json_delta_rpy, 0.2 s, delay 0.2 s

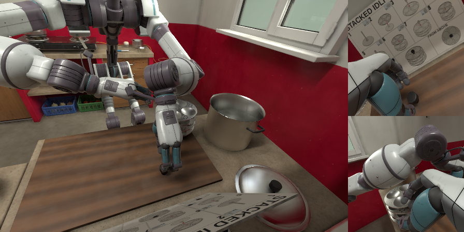R 630 -47 164, -29 69 -66, 82 54 20, 29, tips 21 33 153, 33 83 155, 9 83 154. L 879 -68 82, 0 -1 -100, -99 14 -1, 48, tips 21 -24 153, 33 -92 154, 9 -92 154. Base. Camera 1163 -237 480, -68 45 -58, 50 86 8

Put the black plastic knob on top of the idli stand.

{"left": {"position": {"x": 1.1, "y": -0.4, "z": -11.2}, "grip": 0.37, "thumb": {"thumb_x": -0.1, "thumb_y": -3.2, "thumb_z": 0.0}, "index": {"index_x": 0.0, "index_y": 2.1, "index_z": 0.0}, "middle": {"middle_x": 0.0, "middle_y": 2.5, "middle_z": 0.0}}}
